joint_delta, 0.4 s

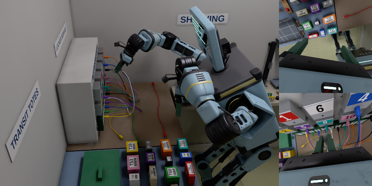R joints 140 43 -90 91 81 -79 47, 649 -245 294, 57 3 -82, 3 -100 -2, 13. L joints 149 49 -76 118 126 -111 49, 356 214 334, 0 0 -100, -48 -88 0, 110. Torso joints 380. Base. Camera 626 1227 1056, -6 -84 -53, -100 8 -1

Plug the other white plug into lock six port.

R479456496421477517484487 L500500500500501500500500 B500500500
